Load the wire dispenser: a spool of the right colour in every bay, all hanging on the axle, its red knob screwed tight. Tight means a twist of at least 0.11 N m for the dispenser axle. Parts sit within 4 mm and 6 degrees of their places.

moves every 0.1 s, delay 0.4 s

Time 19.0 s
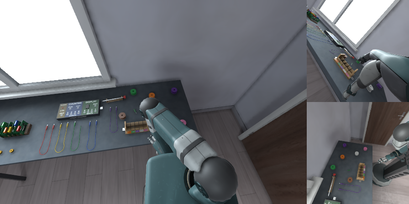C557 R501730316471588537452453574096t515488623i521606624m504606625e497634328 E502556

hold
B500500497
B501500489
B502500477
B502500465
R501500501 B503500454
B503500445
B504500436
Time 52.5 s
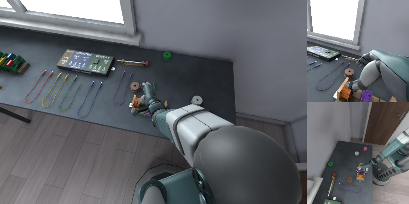C563 R483652336447578533517472594061t515509624i521584625m505584626e525545249 E572563

R501500500 B471502428
B469502424
B467502422
R500500500500500500500 B466503417
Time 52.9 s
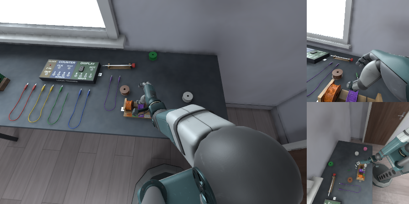C563 R483652336447578533518472594061t515509624i521584625m505584626e525545249 E572563

B465503414
B465503414
B465503414
B465503413
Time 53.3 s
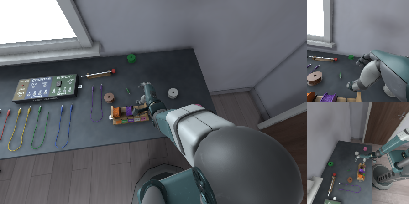C563 R483652336447578533518472594061t515509624i521584625m505584626e525545249 E572563

B465503414
B465503417
B467503420
B468503423
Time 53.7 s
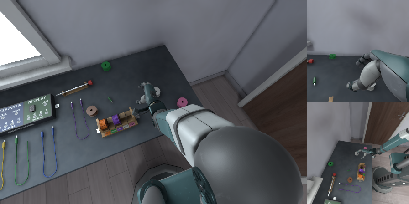C563 R483652336447578533518472594061t515509624i521584625m505584626e525545250 E572563

B471503428
B473502434
B475502440
B477502445
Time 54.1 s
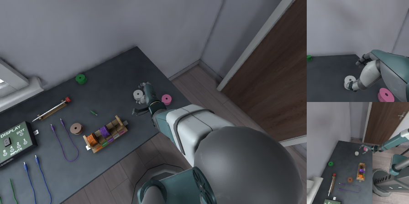C563 R483652336447578533518472594061t515509624i521584625m505584626e525545249 E572563

R500500500 B480502452
B484501461
R500500500 B487501468
B491501475
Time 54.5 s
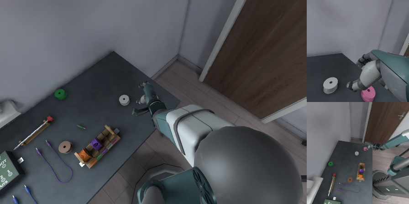C563 R483652336447578533518472594061t515509624i521584625m505584626e525545249 E572563

B494501483
R499500500
B494501502
B484501514
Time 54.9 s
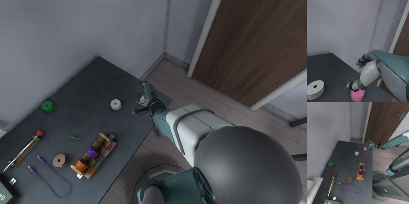C563 R483652336447578533518472594061t515509624i521584625m505584626e525545249 E572563

B470500530
R497500498 B457499547
B447498559
R499499499500500500500 B439497566
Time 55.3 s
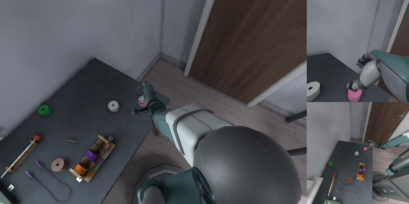C563 R482652336446578533517472594061t515509624i521584625m505584626e523545249 E572563

B435495573
B432495574
B433495571
B436495566
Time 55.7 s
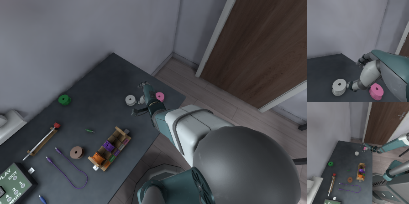C563 R482652335446578533517472594061t515509624i521584625m505584626e520545248 E572563

B443495561
B451496550
B462497536
R502500500 B475498523
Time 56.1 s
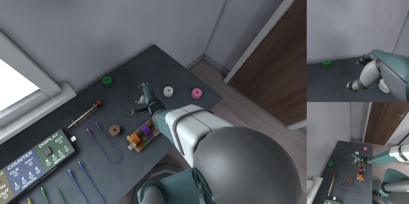C563 R483652336447578533517472594061t515509624i521584625m505584626e521545248 E572563

B489498510
R503500501
hold
hold
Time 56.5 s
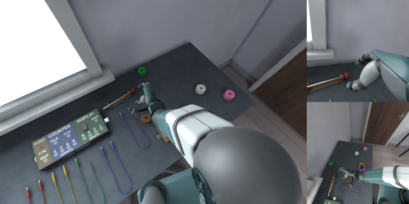C563 R483652336447578533517472594061t515509624i521584625m505584626e525545250 E572563

hold
hold
hold
R503499508500502503500t500496500i500504500m499504500 B500500500
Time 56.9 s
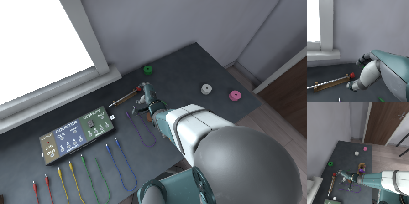C563 R483652336447578533518472594061t515509624i521584625m505584626e525545249 E572563

R506499518500505506500
R512505533499509511500t500497500
R516512546499512515500
R520518555499514518500
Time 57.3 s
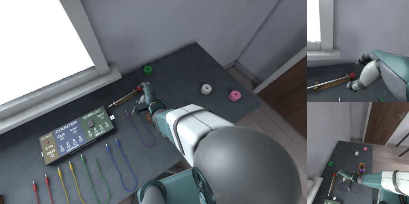C563 R483652336446578533518472594061t515509624i521584625m505585626e525545250 E572563

R521521559500515519500
R522523560501514520500
R523525560501514520500
R522526556501512519500
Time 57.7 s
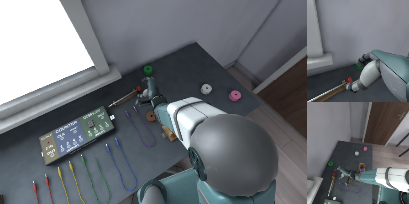C563 R487654351439569540535478591068t515506624i521588625m504588626e526554261 E572563

R520525550501510517500
R516521537501508513500
R512516525501505508500
R508509512501503504500
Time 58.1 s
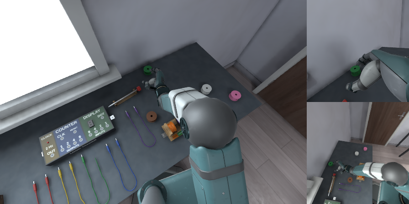C563 R494663376431551552556491582068t515506624i521588625m504588626e527573275 E572563

hold
hold
hold
R496505504500499500500
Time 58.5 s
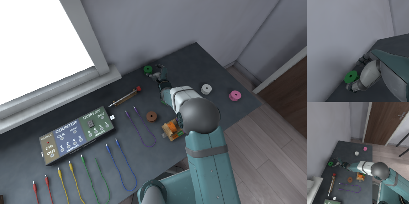C563 R499671390429539559564500577068t515506624i521588625m504588626e529586281 E572563

R491510508
R488514510500498499500
R487514511
R488513510501498500500
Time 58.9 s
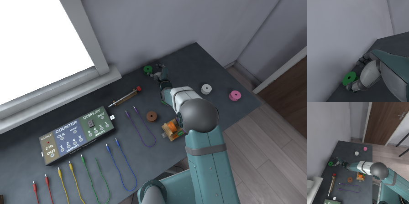C563 R500671391430538560565500576068t515506624i521588625m504588626e529587281 E572563

R490511508
R494507505
hold
hold
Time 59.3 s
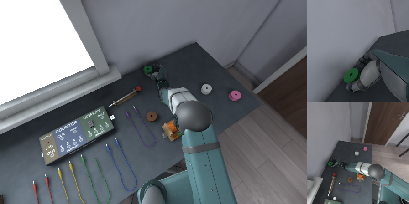C563 R495676394429539558563500577068t515506624i521588625m504588626e527593283 E572563

Rt500506500i500494500m500494500
Rt500512500i500488500m500488500
Rt500512500i500488500m500488500
Rt500511500i500488500m500487500
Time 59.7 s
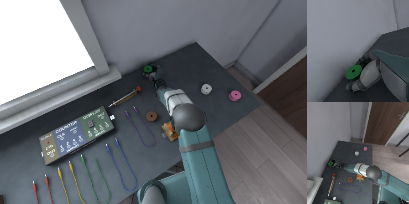C563 R492679397428538558562500578068t515506624i521588625m504588626e526598284 E572563

Rt500505500i500499500m500494499
Rt500499500i500499500m500499500
Rt500505499i500497499m500500499
Rt501509498i500493499m500499499
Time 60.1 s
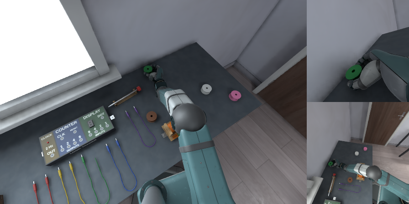C563 R492679397428538558562500578047t515516625i521577625m504577626e526598284 E572563

Rt501512498i500492499m500498499
Rm500497499
Rt501512499i500491499m500494499
hold
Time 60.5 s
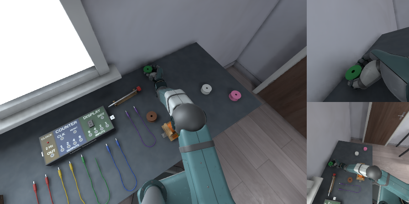C563 R492679397428538558562500578045t515516625i521576625m504574625e526598284 E572563

Ri500492499
hold
hold
R500490499
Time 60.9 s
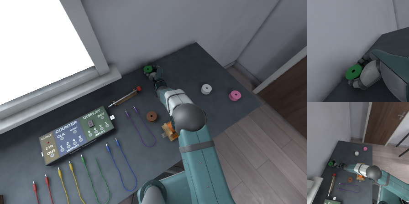C563 R492679397428538558562500578043t515517624i521575625m504574625e526598284 E572563

R500482499499500500500
R502480497496501501500
R503485493491502503500
R505487488483504505500
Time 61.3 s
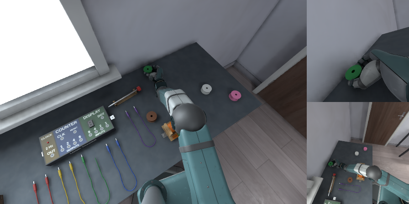C563 R492678396428538558562500578043t515516625i520574625m504574625e526597283 E572563

R507488482477506507500
R510488478473508508500
R510489476471510507500
R510489475470511507500
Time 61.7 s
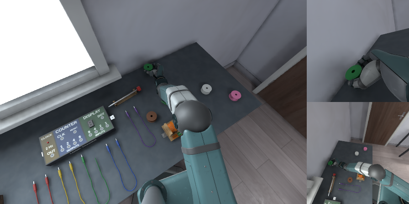C563 R493672394428543555564512576043t515516625i520574625m504574625e527587281 E572563

R510490473470512506500
R511490473470513504500
R511490473470514503500
R512490472471515502500
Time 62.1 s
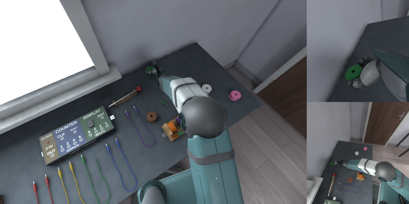C563 R498668384429555545570546555043t515516625i520574625m504574625e528573275 E572563

R512490470472516501500
R512490469472516499500
R512490468472517498500
R513490467472517496500
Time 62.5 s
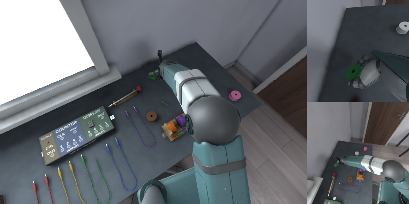C563 R503664372435568534575564517043t515516625i520574625m504574625e530567272 E572563

R514490465472517495500
R515490462472517493500
R516491460473517492500
R518490456473516490500
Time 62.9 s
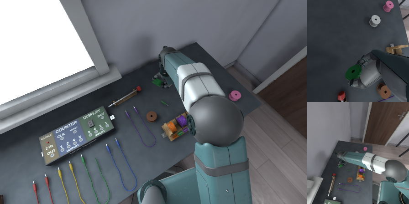C563 R508661358443580520575560473043t515516625i520574625m504574625e530567272 E572563

R520490451474516489500
R522492445474515488500t500513498i501493499m500496499
R523493441476514488500
R523495441480512490500
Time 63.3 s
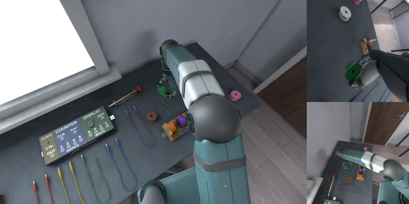C563 R516657341456590500570535437043t515516625i520574625m504574625e531569273 E572563

R522499445484510491500
R516506458489507494500
R510511473494504497500
R504509487
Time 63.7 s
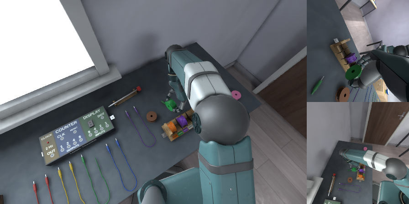C563 R526654318468592479558501418043t515517625i521574625m504574625e534564271 E572563

R501503495
hold
hold
hold
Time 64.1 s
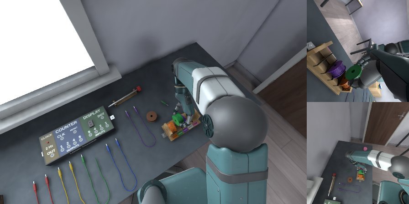C563 R531657305471592472551490415043t515517625i521574625m504574625e536561268 E572563

hold
R500506501498501499500
R501513501496501499500
R501519501497501499500
R501522500
R500520499
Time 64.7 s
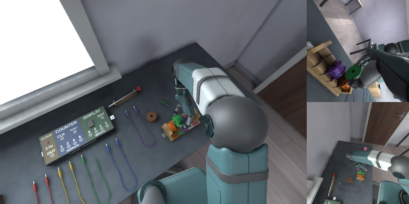C563 R531657305472591471551489415043t515517625i521574625m504574625e536562269 E572563

R500518500
R500514500
R500512500t500509498i500495499m499497499
R500507499t500503500i500498500m500499500
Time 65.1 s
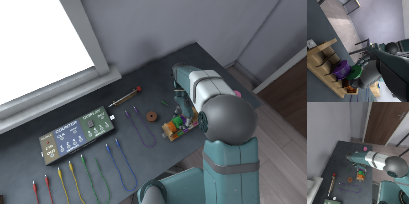C563 R531665305472591468550486415043t515517625i521574625m504574625e536567273 E572563

Rt500499500i500501500m500501500
Rt500497500i500503500m500503500
Rt500495500i500505500m500506500
Rt500492500i500509500m500511500
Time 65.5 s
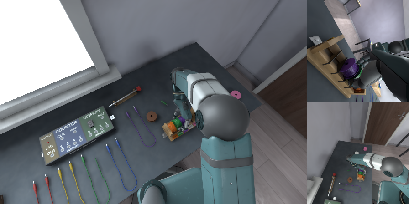C563 R531671305472591469550486415043t515516624i521574625m504574625e536570275 E572563

Rt500495500
Rt500498500i500504500m500504500
hold
hold
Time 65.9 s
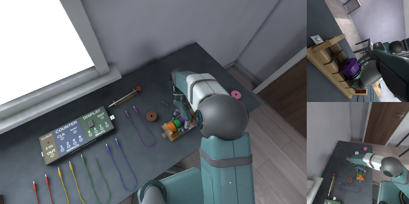C563 R531671305472591469550486415049t515513624i521578625m504577625e536570275 E572563

R500490500t500496500i500504500m500503500
R500481500
R502478501501500501500
R506482502504500503500
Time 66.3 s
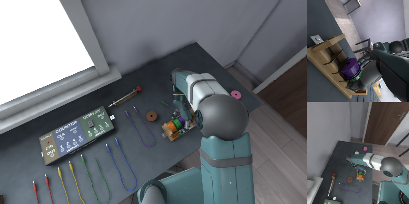C563 R531671305472591469550486415061t515509625i521585626m504585625e536570275 E572563

R516489505509500506500
R526494508515500509500
R536497511522499510500
R541498513527498510500
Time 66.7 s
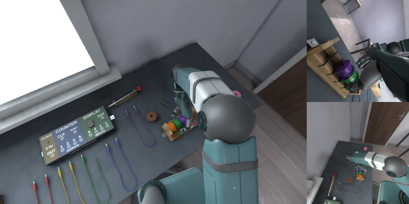C563 R532663305471591471551489415068t515505625i521588626m504588625e537565272 E572563

R544499514529496508500
R544500515530494505500
R544502516530493502500
R543502516530492499500
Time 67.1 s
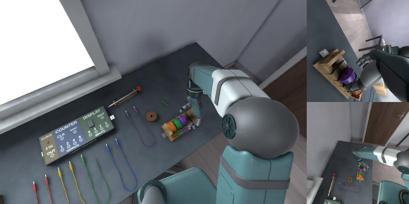C563 R545662311458591496551520416068t515505625i521588626m504588625e546554263 E572563

R543503516529491496500
R543504516528490493500
R544504516527489490500
R544504515527489487500
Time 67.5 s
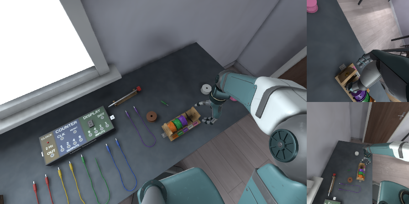C563 R564662319453583528557553438068t515505625i521588626m504588625e555546253 E572563

R545505515526490484500
R545505514524490482500
R545506514522491480500
R545506514520491478500
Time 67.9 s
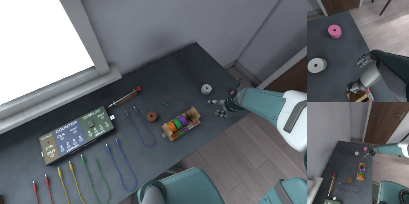C563 R582663326457574552572563471068t515505625i521588626m504588625e560543248 E572563

R544507514519492477500
R543507514518493476500
R540508513516495476500
R536508512514496477500
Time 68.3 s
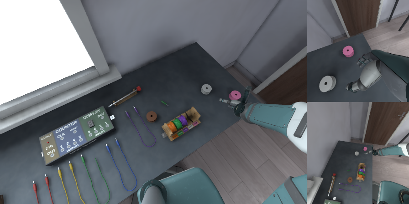C563 R600665333467565568589545500068t515505625i521588626m504588625e568547250 E572563

R527508509510497482500
R518508506506499488500
R509505503504500494500
R504503500502500498500
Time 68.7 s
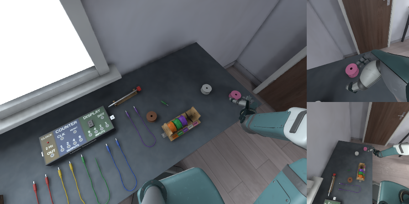C563 R616667340481557580598512515068t515505625i521588626m504588625e577558257 E572563

hold
hold
R499505505500499500500
R498511511
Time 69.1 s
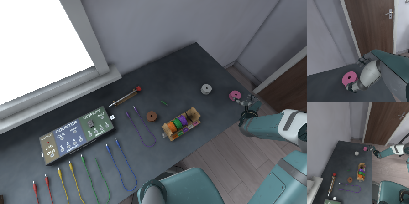C563 R621669341486554583599500516068t515505625i521588626m504588625e581563260 E572563

R497517515500498500500
R497519516500498500500
R497517514500498500500
R498514511
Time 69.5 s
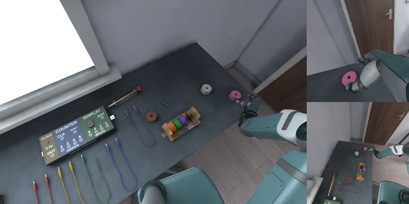C563 R621671343486554583598500517068t515505625i521588626m504588625e581566262 E572563

R499508506
hold
hold
Rt500506500i500495500m500494500
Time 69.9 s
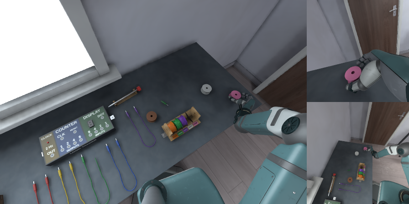C563 R620678349483554583598500520068t515505625i521588626m504588625e582573266 E572563

Rt500512500i500489500m500488500
Ri500489500m500488500
Rt500511500i500488500m500488500
Rt500510500i500493500m500495500
Rt500497500i500501500
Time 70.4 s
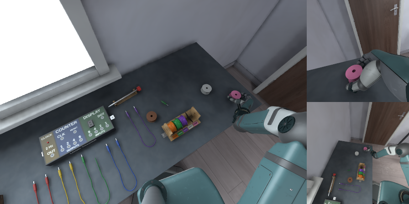C563 R620679350483554583598500520063t515508625i521586626m504585626e582574267 E572563

Rt501502499i500498499
Rt501507499i500494499m500497499
Rt501512498i500491498m500496498
Ri500493499
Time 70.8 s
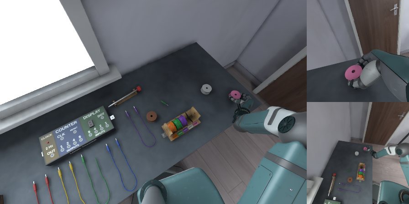C563 R620679350483554583598500520045t515516625i521577626m504574626e582574267 E572563

Rt501513498i500492499m500494498
hold
Ri500493499
hold
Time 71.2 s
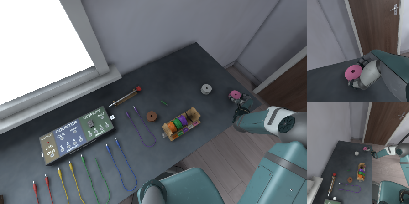C563 R620679350483554583598500520043t515516624i521575625m505574625e582574267 E572563

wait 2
R499499501
hold
R499499500500500500500
hold
R500500500
R500495500
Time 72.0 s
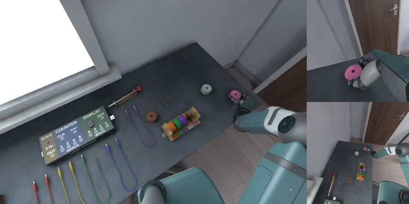C563 R619679350483554583598500520043t515516624i521574625m505574625e582574267 E572563

R500487500
R498481499499499499500
R494481497497497497500
R487483495494494492500
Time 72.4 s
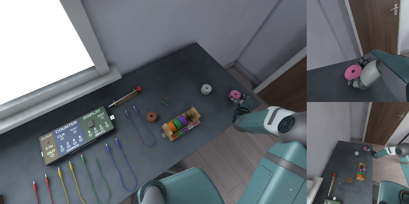C563 R619679350483554583598500520043t515516624i521574625m505574625e582573267 E572563

R478484491491490487500
R470483488489486484500
R466483487487484481500
R464484487486482480500
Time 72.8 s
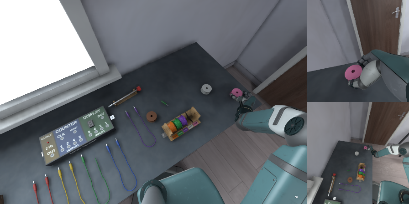C563 R617671349483558580597496524043t515516624i521574625m505574625e579566263 E572563

R463485487487482479500
R462486487487481480500
R462487487488481480500
R462487487488480480500
